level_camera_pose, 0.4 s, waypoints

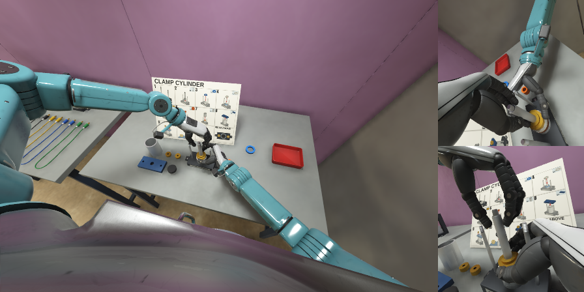R -80 559 353, -84 50 23, 15 -19 97, 34, tips 14 21 124, 21 65 124, 3 74 126. L -83 484 358, -1 100 1, -100 -1 -5, 24, tips 15 -27 125, 24 -66 125, 7 -66 125. Base. Head 14 54. Camera 633, 0 81 58, 100 0 0
R480640338416550523515481597034t500500500i500500500m500500500 L479621339499600501400499495024t500500500i500500500m500500500 B500500500 E500500

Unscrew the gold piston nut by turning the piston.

R480640338416550523515481597018t500507499i500501500m500493498 L480621339499600500412499452024m500499500
